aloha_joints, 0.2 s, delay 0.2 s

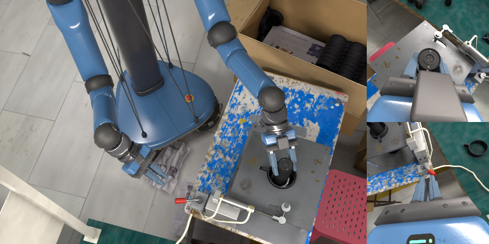R joints 11 19 105 28 -87 147, 647 -222 931, 61 35 -71, 50 -87 0, 12. L joints -5 40 66 10 -59 -14, 815 118 927, 71 -22 -67, -30 -95 -1, 47. Torso joints 610. Camera 1080 -265 2092, -43 15 -89, 49 86 -9
[-0.086, 0.703, 1.154, 0.182, -1.032, -0.248, 0.50, 0.195, 0.335, 1.825, 0.485, -1.522, 2.560, 0.13, 0.610]

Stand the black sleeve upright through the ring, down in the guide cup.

[-0.086, 0.698, 1.131, 0.185, -1.004, -0.253, 0.40, 0.195, 0.335, 1.825, 0.485, -1.522, 2.560, 0.13, 0.610]
